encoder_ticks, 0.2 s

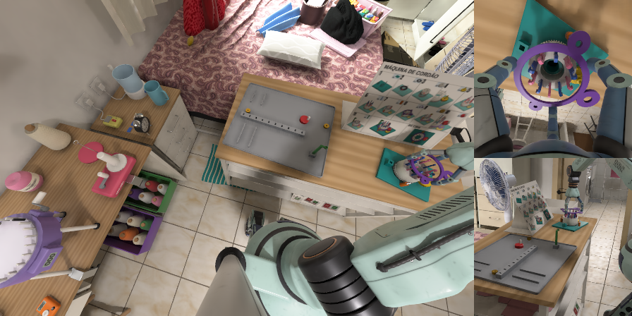R joints 47 49 68 7 59 56, 417 -455 111, 0 2 -100, -28 -96 -1, 117, tips 0 -68 147, 56 32 147, -58 33 147. Torso joints 280. Base. Camera 26 225 704, 35 10 -93, 26 -96 0
2579,2602,2827,2128,2714,2685,117,0,-68,147,56,32,147,-58,33,147,280,0,0,2048

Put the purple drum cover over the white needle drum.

2576,2623,2836,2129,2681,2690,102,0,-59,148,46,26,148,-47,26,148,280,0,0,2048
